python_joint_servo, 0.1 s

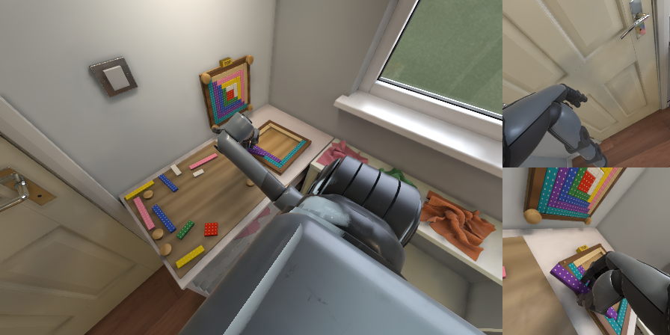R joints 0 19 7 106 -14 -92 62, 471 -482 76, -1 0 -100, 34 -94 -1, 17, tips 17 31 123, 25 65 124, 6 64 124, -13 41 58. L joints 1 45 24 118 49 -90 5, 495 472 236, 0 0 -100, -100 0 0, 96, tips 17 13 122, 29 -106 123, 6 -107 125, -18 -107 121. Torso joints 690. Base. Head -50 51. Camera 99 -59 640, 40 -49 -78, -77 -64 0
right.servo_j([0.003, 0.333, 0.128, 1.851, -0.245, -1.614, 1.084])
right.gripper.move(0.017)
right.move_thumb(0.017, 0.031, 0.123)
right.move_index(0.025, 0.065, 0.124)
right.move_middle(0.006, 0.064, 0.124)
right.move_ring(-0.013, 0.041, 0.058)
left.servo_j([0.013, 0.788, 0.411, 2.067, 0.863, -1.566, 0.093])
left.gripper.move(0.096)
left.move_thumb(0.017, 0.013, 0.122)
left.move_index(0.029, -0.106, 0.123)
left.move_middle(0.006, -0.107, 0.125)
left.move_ring(-0.018, -0.107, 0.121)
torso.move(0.690)
base.move(0.000, 0.000, 0.000)
head.move(-0.878, 0.888)

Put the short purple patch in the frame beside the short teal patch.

right.servo_j([-0.076, 0.393, 0.174, 1.909, -0.118, -1.523, 0.946])
right.gripper.move(0.002)
right.move_thumb(0.018, 0.041, 0.121)
right.move_index(0.025, 0.061, 0.123)
right.move_middle(0.006, 0.059, 0.123)
right.move_ring(-0.013, 0.042, 0.057)
left.servo_j([0.014, 0.789, 0.412, 2.068, 0.863, -1.567, 0.094])
head.move(-0.876, 0.888)
